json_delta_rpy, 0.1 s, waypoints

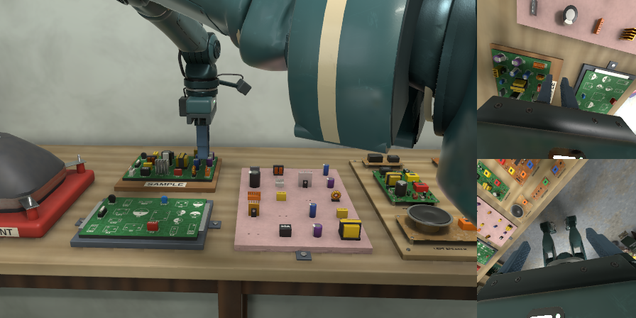R 351 -27 372, 0 0 -100, 0 -100 0, 110. L 342 625 79, -1 0 -100, -86 -51 1, 17. Base. Camera -282 120 372, 78 52 -36, 55 -83 0

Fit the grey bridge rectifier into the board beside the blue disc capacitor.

{"right": {"position": {"x": 0.1, "y": -0.2, "z": -0.3}}, "left": {"position": {"x": 58.2, "y": -33.3, "z": 0.0}, "rotation": {"roll": -0.3, "pitch": -0.3, "yaw": 0.2}}, "base": {"forward": -0.3, "left": -0.3, "turn_left": 0.0}}
